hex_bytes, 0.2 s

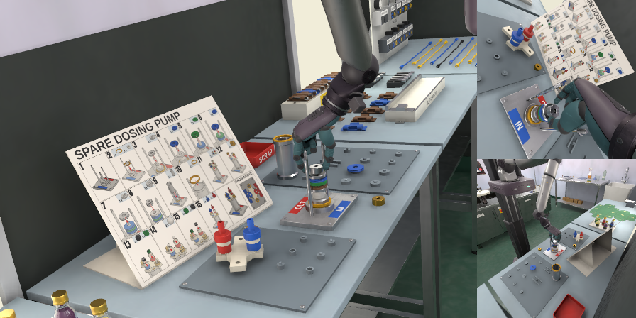R 106 456 1215, 0 99 13, -100 0 0, 19, tips 12 21 124, 15 66 125, 7 44 64, -10 42 56, -22 41 52. Base. Camera 1369, -4 32 95, 99 13 0

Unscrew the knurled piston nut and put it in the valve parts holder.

7F78148048EA705BFBCE18127F48018007F38078007FD8498017ED8418037F1830800800800
